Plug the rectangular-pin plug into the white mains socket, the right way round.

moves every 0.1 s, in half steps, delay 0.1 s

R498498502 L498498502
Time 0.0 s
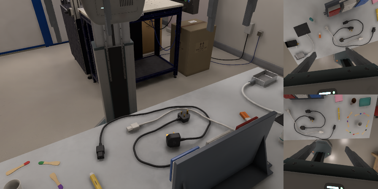C535 R456551398500600500405500468128e372495395 L567556423500600500405500468128e619508488

R498504502 L498504502
R498518502e502522498 L498516502e499520496
R498536502e502538498 L498536502e499538496
R498556502e502556498 L498556502e500554498
R498562502e502562498 L498562502e500562498
R498562502e502562498 L498562502e500560498
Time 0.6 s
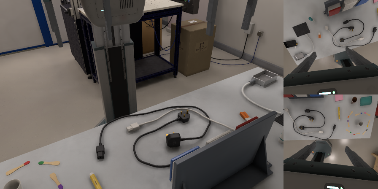C535 R456557398500600500405500468128e372502395 L567562423500600500405500468128e620515488

R498554502e502558498 L498554502e499556496
R498546502e502552500 L498546502e497550496
R498540502e502550500 L498540502e497550496
R498528502e504538501 L498528502e497540496
hold
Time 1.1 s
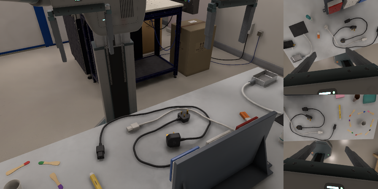C535 R456568398500600500405500468128e372512395 L567572423500600500405500468128e619524488

hold
hold
hold
hold
R517510494500510500460
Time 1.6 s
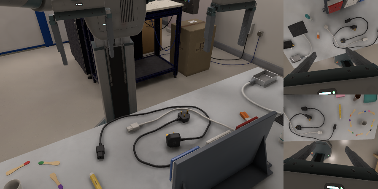C535 R456569398500600500405500468128e372513395 L567574424500600500405500468128e619526488

R540522485502522500460
R571540473504542501463
R596556463504562501500
R613566455506586503500
R621572454507604505500e621524470
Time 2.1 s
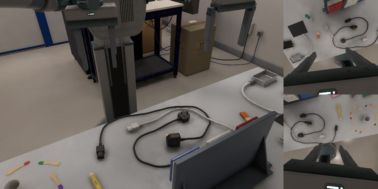C535 R469576393499600503400499496073e385516391 L567574423500600500405500468128e619526487

R619572454507618505500e622522476
R611570457507626507500e619520482
R602566462507630509500
R594564465508632511500
R585560469506632513500
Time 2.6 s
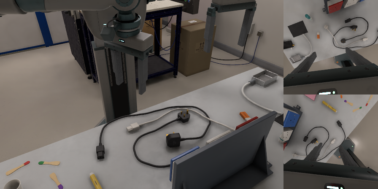C535 R490590385498599511429491570073e407520387 L567574423500600500405500468128e619526488

R579560471506632517500
R573556474507630519500
R570556477507630519500
R564554478507630521500
R560554480505630524500e586526511
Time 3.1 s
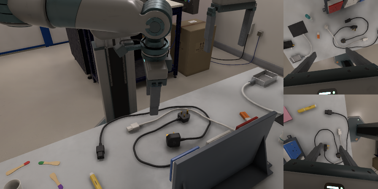C535 R505601380497598518509482598073e424525388 L567574423500600500405500468128e619526488

R556554481506630528500
R554556483506630529500
R551558485506628531500
R549562488506626531500
R543570492506616531500
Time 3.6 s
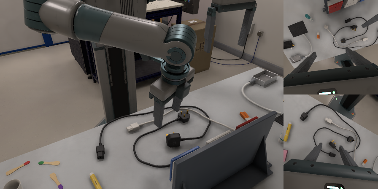C535 R516612376496596526582488555073e440531391 L567574424500600500405500468128e619526488

R542576495506600529500
R530576500505568522500
R519566506
R507544505
hold
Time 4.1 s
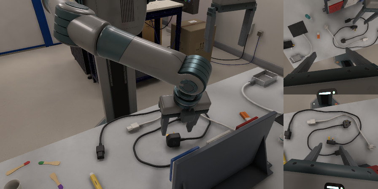C535 R522626376496595531599500513073e452541395 L568574423500600500405500468128e619526488

hold
R498500502
hold
hold
hold
hold
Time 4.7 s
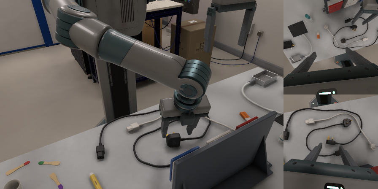C535 R522627376496595531599500513073e452542395 L567574424500600500405500468128e619526488

hold
hold
R495496505
R493496505
hold
R494496503
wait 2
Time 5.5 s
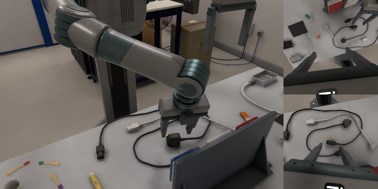C535 R522627376496595531599500513073e451542395 L567574423500600500405500468128e619526488

R497512504
R495530509500502500500
R494548515
R494556519
R494554519
R496544517
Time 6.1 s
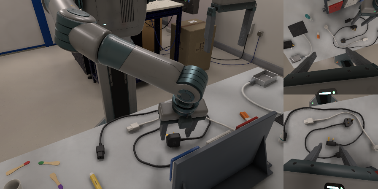C535 R521634378496595531599500512073e451546395 L567574423500600500405500468128e619526488

R496530513
hold
hold
hold
hold
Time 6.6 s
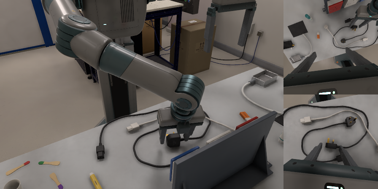C535 R521639380496595531599500512073e450548395 L567574424500600500405500468128e619526488

R498498500498500498460
R498498500498500498460
R498496500500500500460
R498496502500500500490
R498496502500500500490
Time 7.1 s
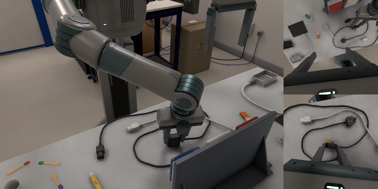C535 R521639380496595531599500512047e450548395 L567574423500600500405500468128e619526488

R498498502500500500490
hold
R496498503
hold
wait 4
R498474498498500498500
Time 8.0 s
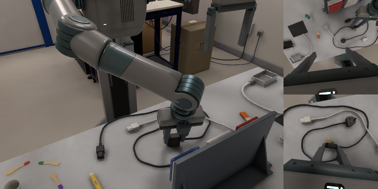C535 R521639380496595531599500512047e450548395 L567574423500600500405500468128e619526488

R499452492494498497500
R502426482478482489500
R505414473461464479500
R508412467450444472500e437394480
R509416464445432469500e433400483
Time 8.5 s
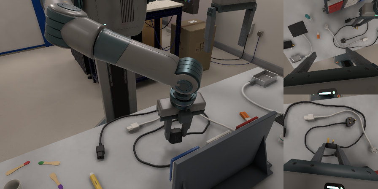C535 R522627376501599515596495527047e443536392 L567574423500600500405500468128e619526488

R512422466445424469500e438418486
R514428470448418471500
R517434476450416474500
R518440482452414476500
R518444485452412476500
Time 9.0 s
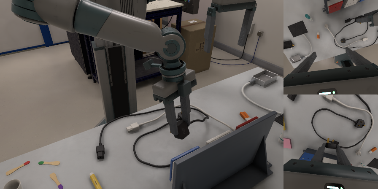C535 R525614370520597485568497573047e431522389 L567574423500600500405500468128e619526488

R517450490452412474500
R515456492454412472500e418500489
R514462496454414470500e412512489
R514468498453414466500e410526490
R514474500452416460500e404546490
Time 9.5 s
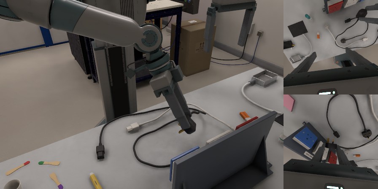C535 R529606368549584476518517597047e415521387 L567574424500600500405500468128e619526488

R512480502454420456500e404560492
R510486503453424450500e411566496
R511492505451426446500e427566499
R510496503450430442500 Le497500494
R508502503448434438500
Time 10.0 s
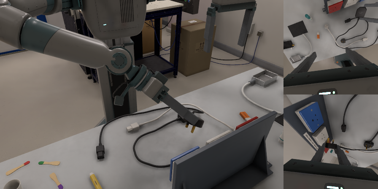C535 R532604368582557488480548585047e399532386 L567574424500600500405500468128e619526488

R508502503447438436500
R506512503443444435500
R507518505441448435500
R506526503435454436500
R508532499430462441500
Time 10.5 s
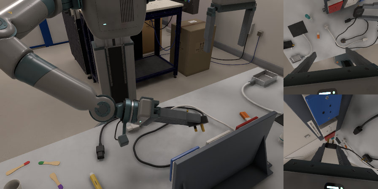C535 R534606367598517509481583552047e400550387 L567574423500600500405500468128e619526488

R507542493421472454500
R508546487419484466500
R510542481431494479500
R511532478450498488500
R508518481471500494500
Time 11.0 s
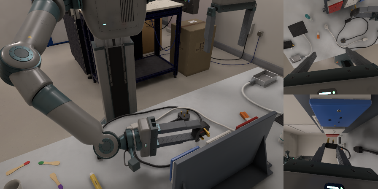C535 R536614364598500518499600506047e409568390 L567574423500600500405500468128e619525488

R505508489486502498500
hold
hold
R498496502498500500500
hold
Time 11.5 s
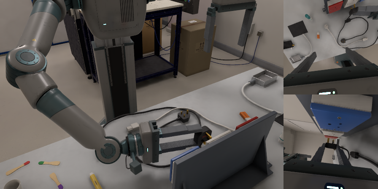C535 R537616363598500517499600500047e410569391 L567574424500600500405500468128e619525488

hold
hold
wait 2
R499500496498498498500
R503500490497498496500
R506502485
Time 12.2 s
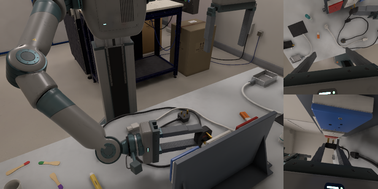C535 R537616362598500518500600500047e412569391 L567574424500600500405500468128e619525488

R508500485
R508498485e538498501
R506496485
R506494485
R506496487
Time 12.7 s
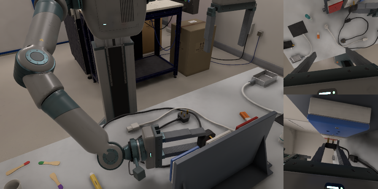C535 R539616359598499519501600499047e417569391 L567574423500600500405500468128e619526488

R504496487
R505498489
hold
hold
hold
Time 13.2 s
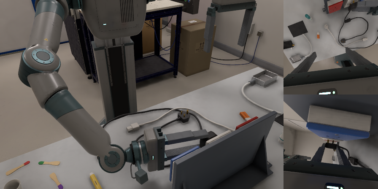C535 R540616357598499519501600499047e420570391 L567574424500600500405500468128e619526488

hold
R501498492
R504498485
R510498481500504500500
R511498476
R513498474
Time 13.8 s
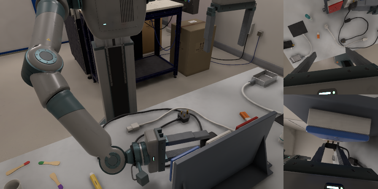C535 R541616356598499520501600499047e423570392 L567574424500600500405500468128e619526488

R514498470500508500500
R514498470
R516498468
hold
R511498476
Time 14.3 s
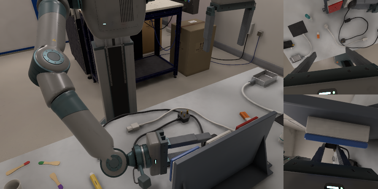C535 R542616354598499520501600500047e427572393 L567573424500600500405500468128e619526487

R506498485498508500500
R501498494498506500500
R498498500498502500500
R495498507
R495498507498500500500
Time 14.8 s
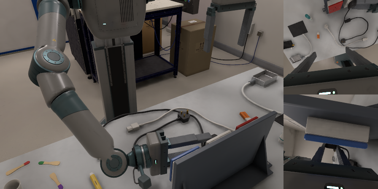C535 R542616354598499520501600500047e425571393 L567574423500600500405500468128e619526487

R495498507
L497496504
hold
hold
R495498505500500500533
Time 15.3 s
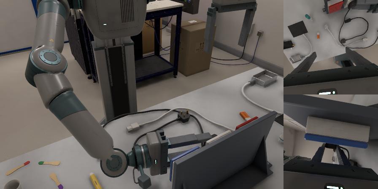C535 R542616354598499519501600499047e424570392 L568574423500600500405500468128e620526488

R494498501
R476498499
R451496496
R420492504
R397486516
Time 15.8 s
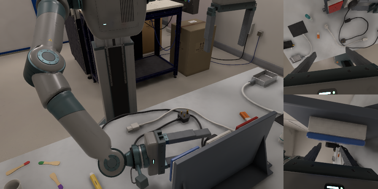C535 R538616354598499519501600499080e419570391 L567574424500600500405500468128e619526488

R388478535
R389472549
R408472554
R432478549
R460484535
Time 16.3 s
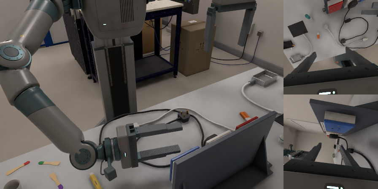C535 R519612360598499519501600499080e395563390 L567574424500600500405500468128e619526488

hold
hold
hold
hold
hold
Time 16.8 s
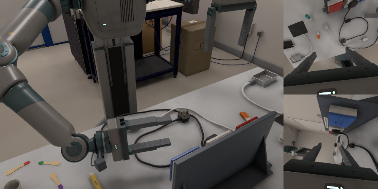C535 R515611363598499519501600499080e392562390 L567574423500600500405500468128e619526488

hold
hold
hold
R500498502
hold
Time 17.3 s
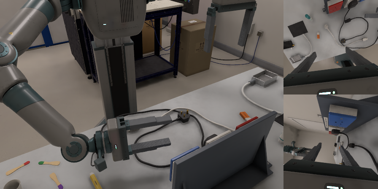C535 R515611363598499519501600499080e392562390 L567574423500600500405500468128e619526488

hold
hold
hold
hold
hold
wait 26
done
